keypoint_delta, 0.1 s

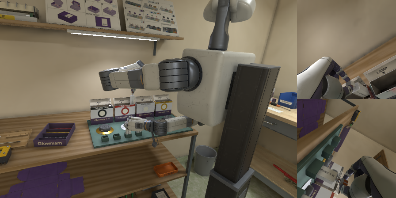R -83 457 924, -42 19 89, -90 -3 -43, 4, tips 16 34 125, 17 61 125, 7 45 63, -10 43 56, -22 42 51. L -91 329 1194, -6 99 9, 50 10 -86, 1, tips 15 -35 124, 16 -57 125, 7 -45 63, -10 -43 56, -22 -42 51. Camera 564, 2 31 95, 100 -7 0

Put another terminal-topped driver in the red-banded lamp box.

R500501500496500499505500502t501514495i502485495m500500500r500499500l500500500 L501513500498500505502500497t502486496i502512495m500500500r500500500l501501500
